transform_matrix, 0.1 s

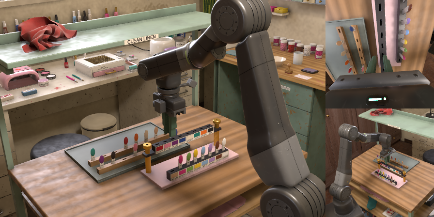R 538 126 124, 0 0 -100, -96 -28 0, 19. Base. Camera -573 523 706, 87 -29 -39, -33 -94 -3
matrix: 0.283 -0.959 -0.003 0.538 -0.959 -0.283 0.000 0.126 -0.001 0.003 -1.000 0.124; gripper: 0.019
base: 0.000 0.000 0.000

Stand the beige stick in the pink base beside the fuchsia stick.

matrix: 0.283 -0.959 0.002 0.593 -0.959 -0.283 0.000 0.126 0.001 -0.002 -1.000 0.118
